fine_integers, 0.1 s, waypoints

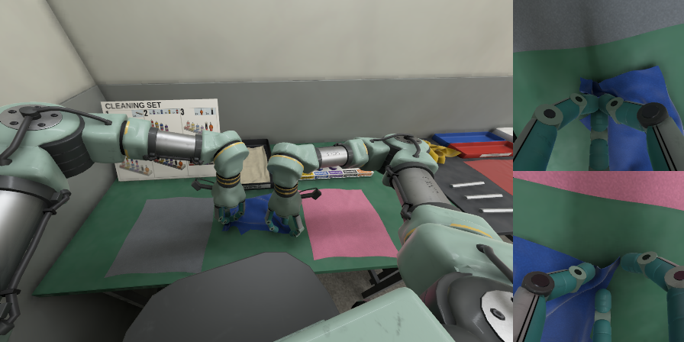R 340 -188 19, -13 -3 -99, -78 62 8, 33, tips 0 -13 147, 29 17 147, -20 18 149. L 404 -28 41, -7 12 -99, 99 8 -6, 0, tips 0 8 146, 6 -4 147, -7 -3 147. Base. Head -17 43. Camera 103 -24 507, 70 -22 -68, -30 -96 0
34035,-18808,1865,13168,-27100,-392,3307,0,-1282,14698,2931,1698,14694,-2025,1773,14930,40379,-2761,4059,-20407,-22068,-564,0,0,788,14647,587,-413,14670,-725,-318,14655,0,0,0,-3002,7500

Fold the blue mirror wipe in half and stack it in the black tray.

33937,-19163,1456,13195,-26945,-224,2959,0,-1293,14716,2875,1699,14698,-1925,1073,14929,40389,-2808,3975,-20398,-22059,-572,0,0,446,14463,95,-232,14421,-398,-51,14365,31,69,-1,-3016,7498
